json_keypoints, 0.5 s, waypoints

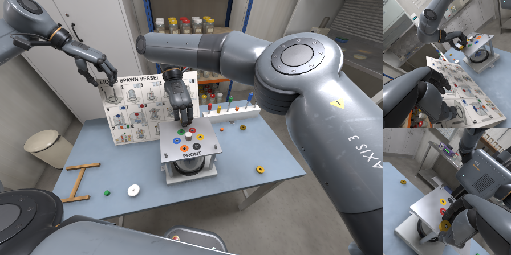R 468 101 198, -6 -2 -100, -88 -47 7, 25, tips 17 24 124, 25 65 125, 6 66 125, -13 40 66. L 522 421 281, 0 0 -100, -34 94 0, 40, tips 16 -18 123, 26 -75 125, 6 -75 125, -13 -40 67. Base. Head 10 48. Camera 127 14 541, 66 12 -74, 18 -98 0
{"right": {"points": [475.5, 103.6, 318.0, 487.8, 111.2, 196.8, 448.3, 90.2, 199.8], "thumb": [16.7, 24.1, 123.8], "index": [25.1, 64.9, 125.2], "middle": [5.6, 65.9, 125.0], "ring": [-13.1, 40.1, 66.3]}, "left": {"points": [522.5, 421.2, 401.3, 512.2, 449.0, 281.2, 532.7, 392.6, 281.4], "thumb": [16.5, -18.4, 123.4], "index": [26.1, -74.7, 124.7], "middle": [5.6, -74.8, 124.9], "ring": [-13.1, -40.4, 66.5]}, "base": [0.0, 0.0, 0.000], "head": [0.179, 0.839]}

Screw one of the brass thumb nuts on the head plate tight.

{"right": {"points": [475.6, 104.1, 317.6, 479.2, 106.9, 197.1, 456.7, 95.7, 198.8], "thumb": [19.6, 51.3, 115.0], "index": [24.1, 49.7, 120.1], "middle": [5.6, 52.6, 119.3], "ring": [-13.1, 40.0, 63.3]}, "left": {"points": [522.9, 421.4, 401.0, 512.5, 449.3, 280.9, 533.1, 392.6, 281.1], "thumb": [16.6, -17.6, 123.2], "index": [25.9, -74.9, 124.7], "ring": [-13.3, -40.4, 66.6]}}
